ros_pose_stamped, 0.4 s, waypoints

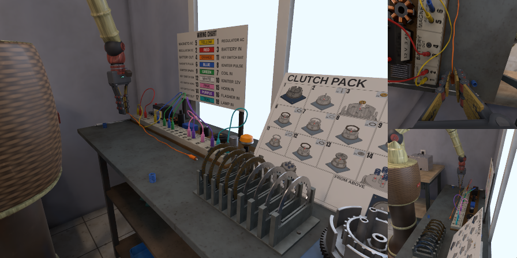R 528 340 79, 1 -6 -100, -98 -18 0, 11. Camera 104 -704 330, 59 74 -31, 77 -63 -3
pose: {position: {x: 0.5279, y: 0.3402, z: 0.0788}, orientation: {x: 0.768, y: -0.640, z: 0.023, w: 0.018}}
gripper: {position: 0.0110}

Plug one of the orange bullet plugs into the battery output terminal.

pose: {position: {x: 0.5040, y: 0.3187, z: 0.1119}, orientation: {x: 0.858, y: -0.424, z: 0.250, w: 0.150}}
gripper: {position: 0.0002}
